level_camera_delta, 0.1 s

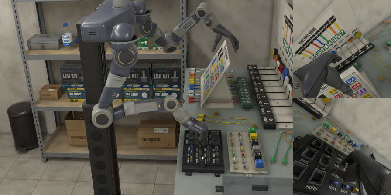R 194 987 1567, 8 100 -2, 96 -9 -26, 0, tips 17 35 124, 18 56 126, 7 45 63, -10 43 56, -22 42 51. L 373 712 2029, 0 100 0, -99 0 13, 96, tips 15 12 123, 21 -106 124, 4 -106 125, -13 -107 122, -28 -104 102. Base. Camera 1035, -2 43 90, 100 5 0

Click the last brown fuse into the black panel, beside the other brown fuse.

R522491514500499501504t499498500i499505500m500499505r500500503l501498503 L500500500500500500500 B500500500
